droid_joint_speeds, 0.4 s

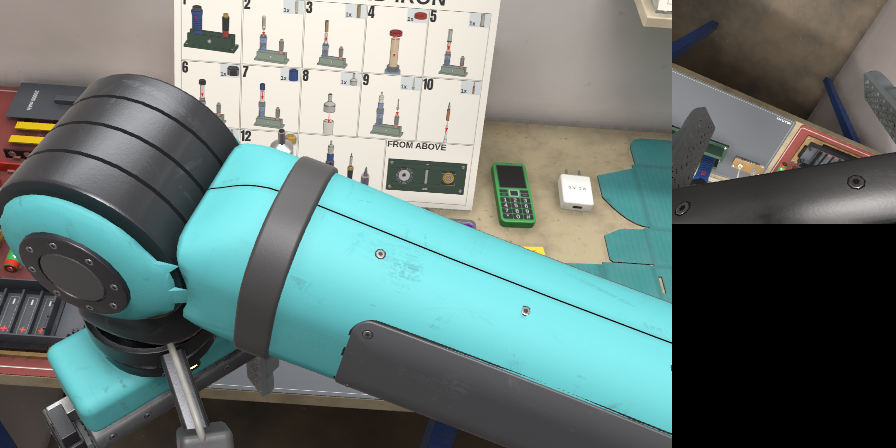R joints -34 -4 87 0 97 34, 512 302 339, 0 0 -100, 0 100 0, 110. Camera 291 373 814, 49 -42 -77, -60 -80 5

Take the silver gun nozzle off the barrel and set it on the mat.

[0.02, 0.01, -0.05, 0.00, 0.04, 0.02, 0.00]
